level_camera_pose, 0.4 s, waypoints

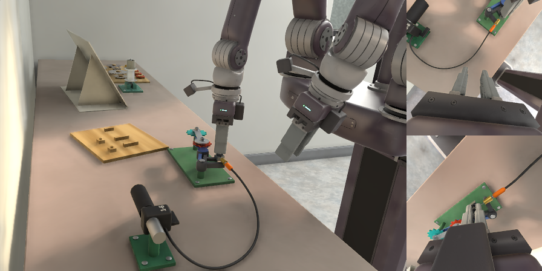R 68 344 866, 0 100 -1, -11 -1 -99, 9. L 181 256 656, -29 92 26, 67 0 75, 30. Base. Camera 419, 3 34 94, 100 -7 0
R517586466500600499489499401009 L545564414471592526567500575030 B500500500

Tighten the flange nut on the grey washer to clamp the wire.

R517586467500600499435499424000
